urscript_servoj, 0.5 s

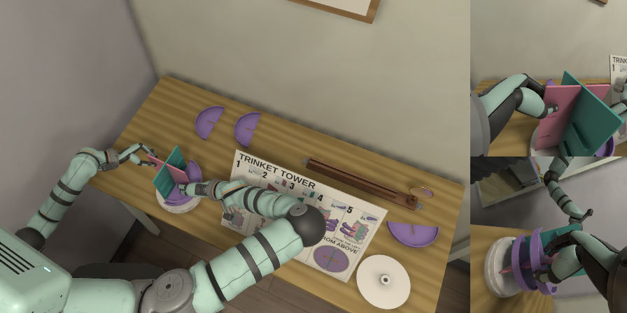R joints 68 77 -102 114 22 18 7, 411 -180 140, 44 33 -84, -6 94 34, 39, tips 13 12 104, 20 64 105, 5 64 105. L joints 34 14 -26 92 77 -62 47, 482 -62 193, -25 -78 -57, -93 35 -7, 0, tips 13 -32 104, 21 -43 106, 5 -43 105. Torso joints 319. Base. Camera -21 -401 1222, 45 7 -89, 3 -100 -6
servoj([1.1910, 1.3494, -1.7719, 1.9857, 0.3755, 0.3078, 0.1248]) # right
rq_move(131) # right
set_thumb([0.013, 0.012, 0.104]) # right
set_index([0.020, 0.064, 0.105]) # right
set_middle([0.005, 0.064, 0.105]) # right
servoj([0.5984, 0.2412, -0.4608, 1.5981, 1.3514, -1.0775, 0.8223]) # left
rq_move(255) # left
set_thumb([0.013, -0.032, 0.104]) # left
set_index([0.021, -0.043, 0.106]) # left
set_middle([0.005, -0.043, 0.105]) # left
set_torso([0.319])
set_base([0.000, 0.000, 0.0000])

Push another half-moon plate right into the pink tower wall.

servoj([1.1879, 1.3297, -1.7620, 1.9761, 0.3850, 0.2965, 0.1285]) # right
rq_move(184) # right
set_thumb([0.013, 0.018, 0.105]) # right
set_middle([0.005, 0.063, 0.105]) # right
servoj([0.5959, 0.2373, -0.4639, 1.5871, 1.3489, -1.0735, 0.8107]) # left
rq_move(253) # left
set_thumb([0.014, -0.059, 0.090]) # left
set_index([0.014, -0.025, 0.097]) # left
set_middle([0.004, -0.030, 0.097]) # left
set_base([0.000, 0.000, 0.0002])
